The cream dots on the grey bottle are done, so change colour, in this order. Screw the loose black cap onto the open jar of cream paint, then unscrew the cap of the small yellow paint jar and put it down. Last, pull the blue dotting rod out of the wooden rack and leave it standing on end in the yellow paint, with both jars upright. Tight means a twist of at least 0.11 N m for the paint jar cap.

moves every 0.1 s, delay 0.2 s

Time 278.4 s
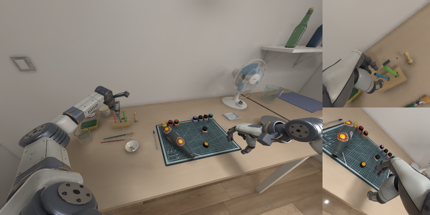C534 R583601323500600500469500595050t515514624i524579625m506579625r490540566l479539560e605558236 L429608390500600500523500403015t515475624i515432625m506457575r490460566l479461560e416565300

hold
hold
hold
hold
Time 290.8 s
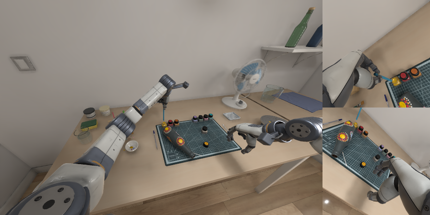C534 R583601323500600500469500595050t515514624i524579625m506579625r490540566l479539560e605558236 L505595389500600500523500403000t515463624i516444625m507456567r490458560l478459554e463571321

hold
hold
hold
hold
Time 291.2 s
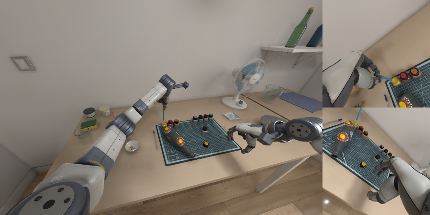C534 R583601323500600500469500595050t515514624i524579625m506579625r490540566l479539560e605558236 L505595389500600500523500403000t515463624i516444625m507456567r490458560l478459554e463571321

hold
hold
hold
hold
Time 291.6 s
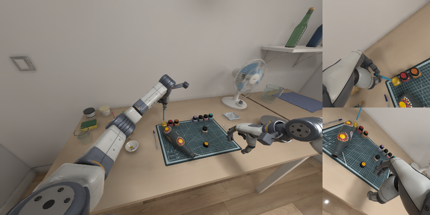C534 R583601323500600500469500595050t515514624i524579625m506579625r490540566l479539560e605558236 L505595389500600500523500403000t515463624i516444625m507456567r490458560l478459554e463571321

hold
hold
hold
hold
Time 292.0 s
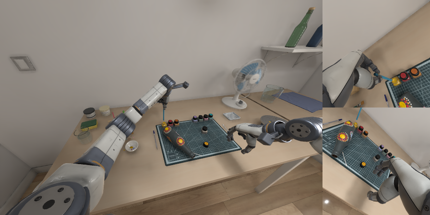C534 R583601323500600500469500595050t515514624i524579625m506579625r490540566l479539560e605558236 L505595389500600500523500403000t515463624i516444625m507456567r490458560l478459554e463571321

L500502500501500500500
L501505500502500500500t501495499i500503499
L502509500503500500500
L502512500503500500500
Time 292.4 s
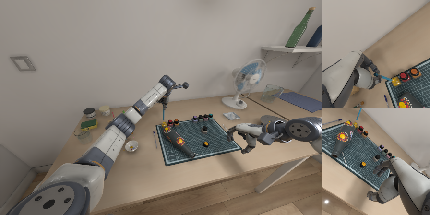C534 R583601323500600500469500595050t515514624i524579625m506579625r490540566l479539560e605558236 L505595389500600501523501403000t515463624i516444625m507456567r490458560l478459554e463571321

L501515500503500501500
L501516500
L501516500
L500514500
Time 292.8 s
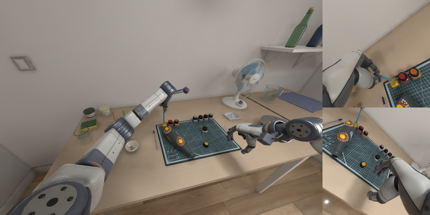C534 R583601323500600500469500595050t515514624i524579625m506579625r490540566l479539560e605558236 L506601389499600505523505403000t515462624i516444625m507456567r490458560l478459554e462575320

L500512500
L500510500
L500506500
L500503500
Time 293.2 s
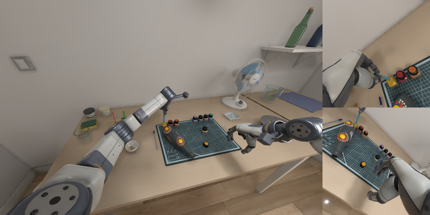C534 R584601323500600500469500595050t515514624i524579625m506579625r490540566l479539560e605558236 L506607389499600505523505403000t515462624i516444625m507456567r490458560l478459554e461578319

hold
hold
hold
hold
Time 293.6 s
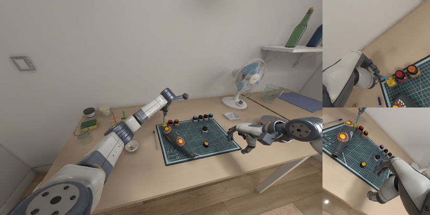C534 R584601323500600500469500595050t515514624i524579625m506579625r490540566l479539560e605558236 L506608389499600505523505403000t515462624i516444625m507456567r490458560l478459554e461578318

hold
hold
hold
hold
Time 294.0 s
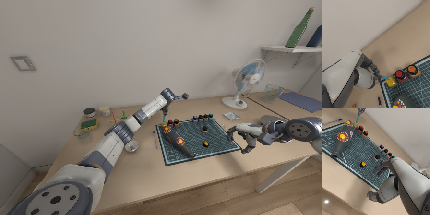C534 R584601323500600500469500595050t515514624i524579625m506579625r490540566l479539560e605558236 L506608389499600505523505403000t515462624i516444625m507456567r490458560l478459554e461578318

hold
hold
hold
hold
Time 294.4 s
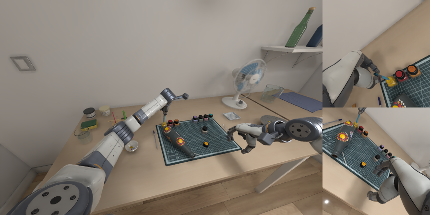C534 R583601323500600500469500595050t515514624i524579625m506579625r490540566l479539560e605558236 L506608389499600505523505403000t515462624i516444625m507456567r490458560l478459554e461578318

hold
Lt500497499
Lt500499500i500501500
Lt500501500i500499500
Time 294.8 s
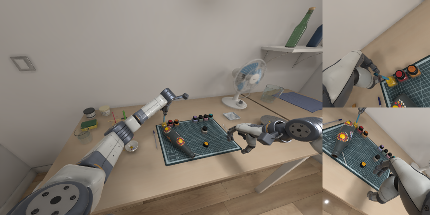C534 R583601323500600500469500595050t515514624i524579625m506579625r490540566l479539560e605558236 L506608389499600505523505403000t515462624i516444625m507456567r490458560l478459554e461578318

Lt500504500i500496500
Lt500507500i499494500
Lt500518500i499482500m500500502r500500502l500500502
Lt500515500i499485500r500500503
